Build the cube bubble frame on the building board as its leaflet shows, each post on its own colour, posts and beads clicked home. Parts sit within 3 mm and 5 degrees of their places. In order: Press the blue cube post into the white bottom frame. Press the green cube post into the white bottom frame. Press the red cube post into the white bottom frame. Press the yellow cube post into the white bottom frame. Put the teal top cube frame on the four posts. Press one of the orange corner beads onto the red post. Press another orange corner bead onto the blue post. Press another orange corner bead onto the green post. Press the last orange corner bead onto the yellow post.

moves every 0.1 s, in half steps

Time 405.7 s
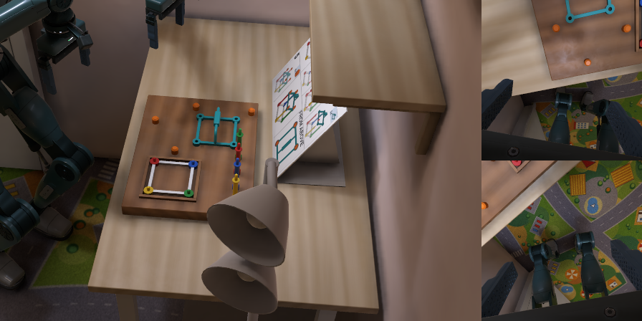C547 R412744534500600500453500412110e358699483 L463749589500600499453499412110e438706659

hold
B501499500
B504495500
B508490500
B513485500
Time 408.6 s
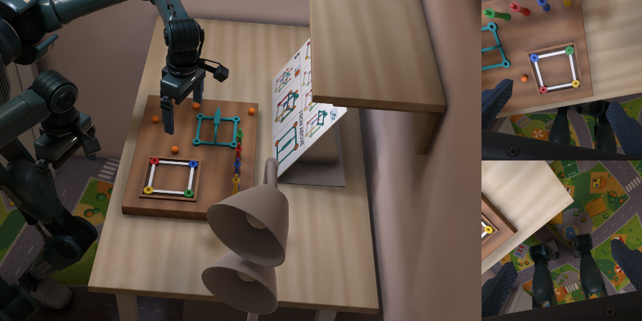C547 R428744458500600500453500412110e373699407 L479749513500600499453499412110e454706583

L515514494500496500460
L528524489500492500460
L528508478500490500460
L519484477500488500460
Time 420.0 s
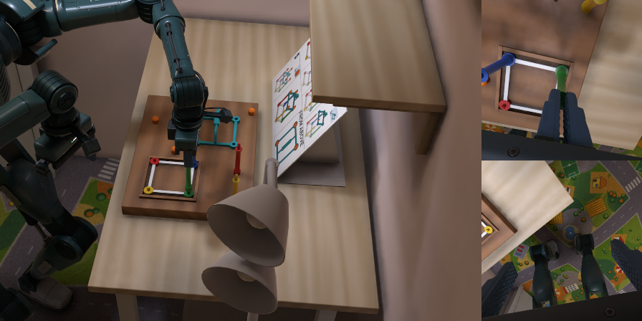C547 R428744458500600500453500412110e373699407 L482781507501600500495500400006e457718577

L500510500
L500510500
L500510500
L500510500
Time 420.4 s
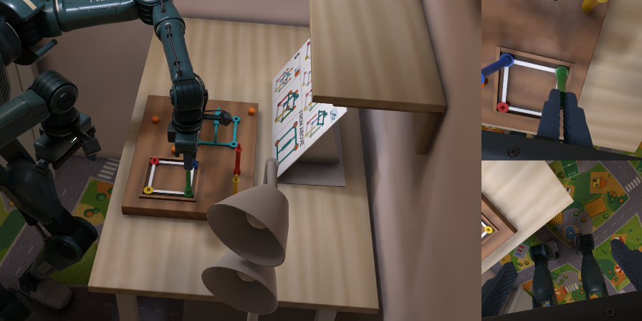C547 R428744458500600500453500412110e373699407 L482783506501600500495500400006e457719577

L500510500
L500510500
L500510500
L500510500
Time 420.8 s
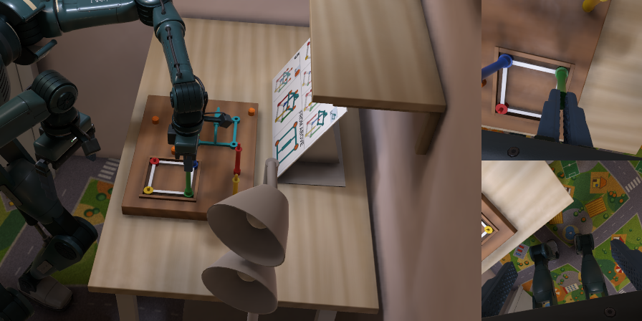C547 R428744458500600500453500412110e373699407 L482785506501600500495500400006e458720577

L500514500
L500518500
L500522502
hold
hold
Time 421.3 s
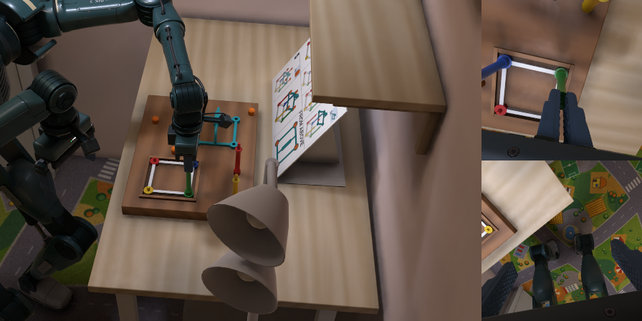C547 R428744458501600500453500412110e373699407 L482785506502600499495499400006e458720577

hold
L499510502
L499502502502500501511
hold
L500500500
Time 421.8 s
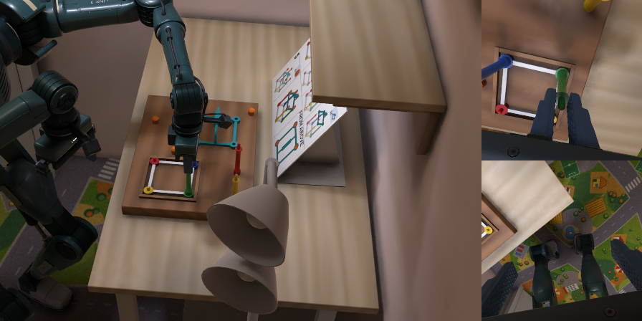C547 R428744458500600500453500412110e373699407 L482785507501600500495500400017e458720577

hold
hold
hold
L500480500500500500511
L501462504
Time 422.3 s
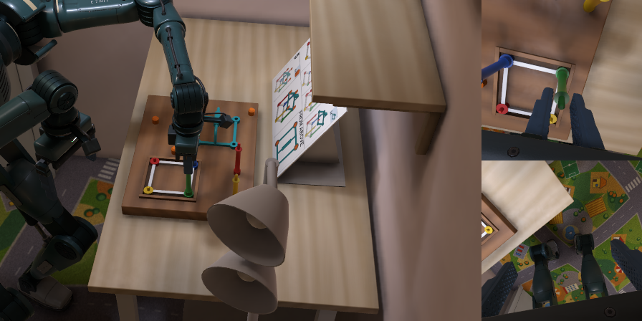C547 R428744458500600500453500412110e373699407 L482784506501600500495501400026e458719577

L507456521
L515466542e491480535
L535484563
L554500575
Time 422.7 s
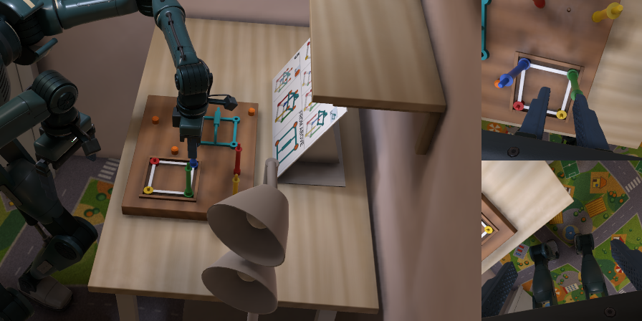C547 R428744458500600500453500412110e373699407 L486776514501600500495500400028e456716583

L573518568500500500500
L584526553
L587534533
L581538518500500500500
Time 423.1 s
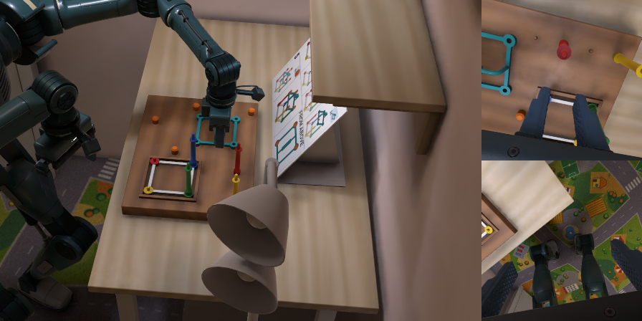C547 R428744458500600500453500412110e373699407 L502781526501600500495500400028e456720585

L564536506
L541528500
L520516497
hold
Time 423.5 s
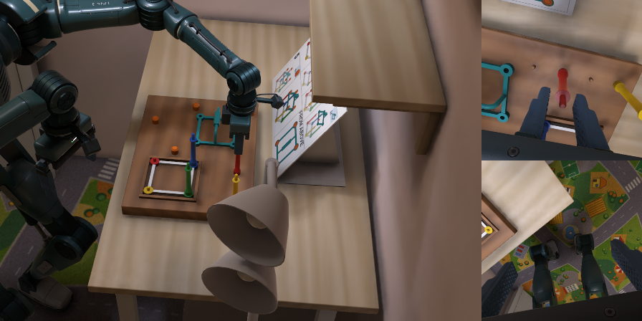C547 R428744458500600500453500412110e373699407 L512787527500600500494500400028e458724579

hold
hold
L500500500500500500472
hold
hold
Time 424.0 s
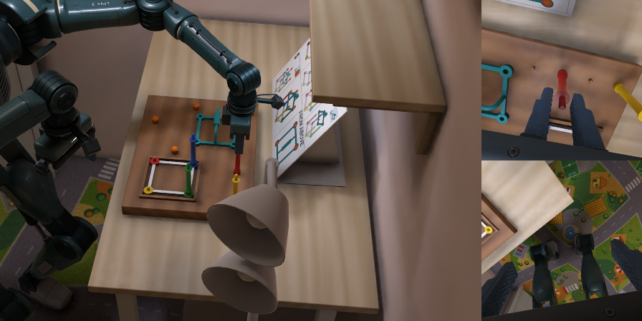C547 R428744458500600500453500412110e373699407 L512787527501600500494500400018e458724579

hold
hold
hold
hold
hold
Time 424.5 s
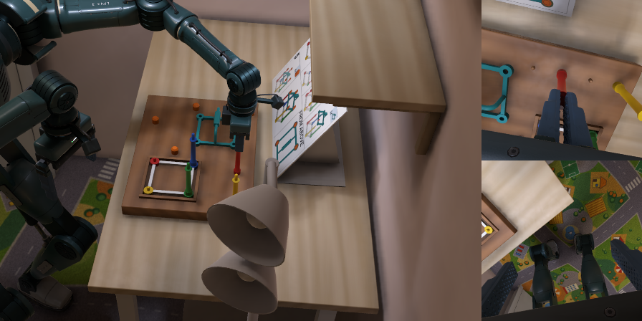C547 R428744458500600500453500412110e373699407 L512787527501600500494500400006e458724579

L500478498e498484500
L497458497e498474500
L484452486
L462462475
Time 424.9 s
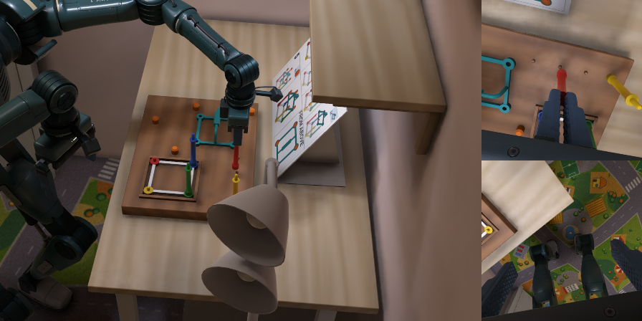C547 R428744458500600500453500412110e373699407 L510780525501600500494500400006e457720579

L439470464
L420476463
L408484470
L404488481e490484532
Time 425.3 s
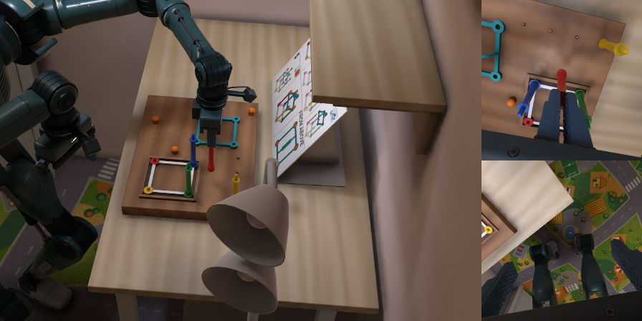C547 R428744458500600500453500412110e373699407 L493775518501600500494500400006e456717583

L402494498
L402498513
L404502529
L410506542
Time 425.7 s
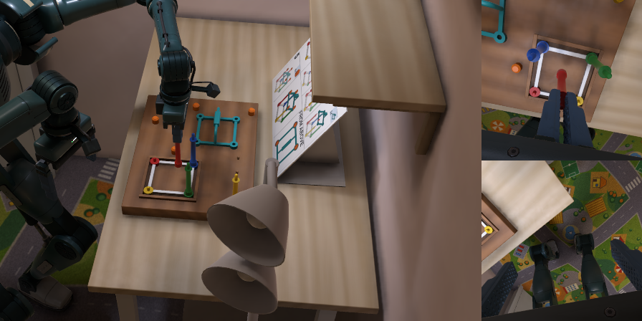C547 R428744458500600500453500412110e373699407 L472775522501600500494500400006e453716592

L419512554e473506563
L432518557e470508561
L452524547
L473526532
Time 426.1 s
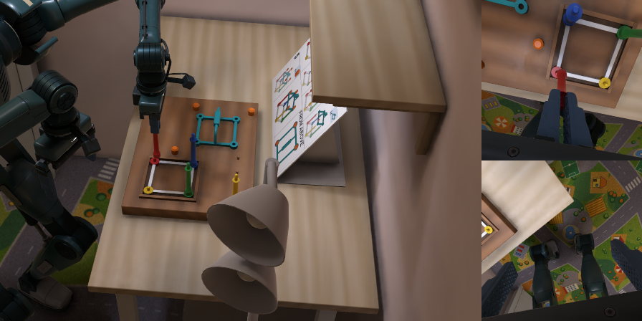C547 R428744458500600500453500412110e373699407 L460779532501600500494500400006e447718605

L487518516
hold
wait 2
L500502500
L500506500
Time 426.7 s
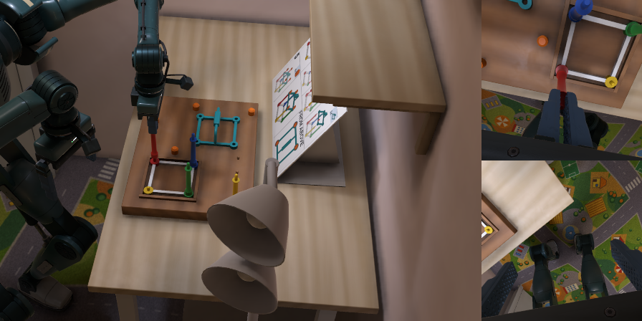C547 R428744458500600500453500412110e373699407 L459781533501600500494500400006e446719607

L500508500
L500510500
L500510500
L500510500
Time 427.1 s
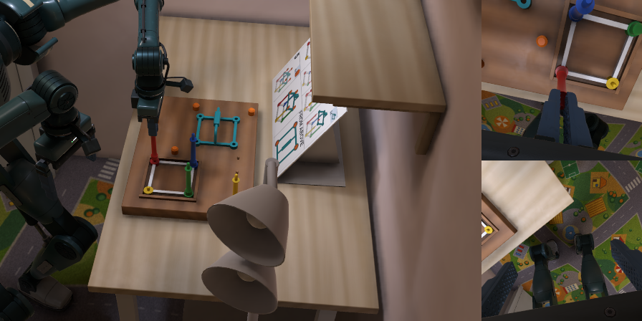C547 R428744458500600500453500412110e373699407 L459783533501600500494500400006e446720606

L500510500
L500510500
L500510500
L500510500
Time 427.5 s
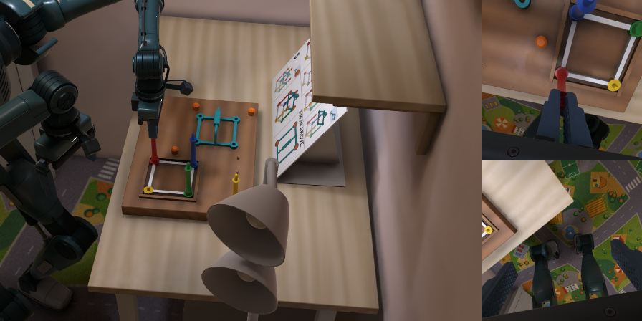C547 R428744458500600500453500412110e373699407 L459785533501600500494500400006e446720606

L500510500
L500514500
L500518500
L500522500
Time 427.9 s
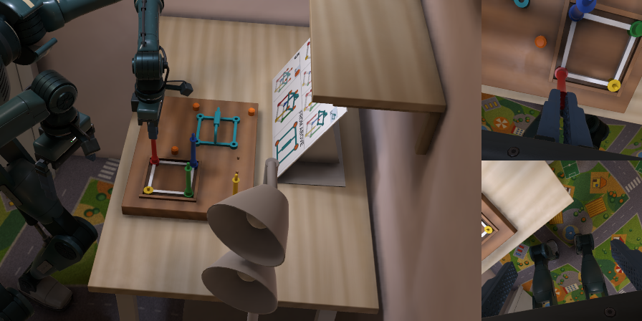C547 R428744458501600500453500412110e373699407 L459785533501600500494500400006e446721606

L500522500
hold
L500520502
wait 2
L500510500
L500502500500500500511
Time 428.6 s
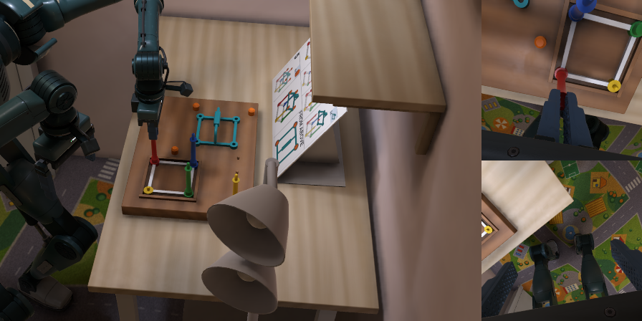C547 R428744458500600500453500412110e373699407 L459786533501600500494500400006e447721606

hold
L500502500
hold
hold
hold
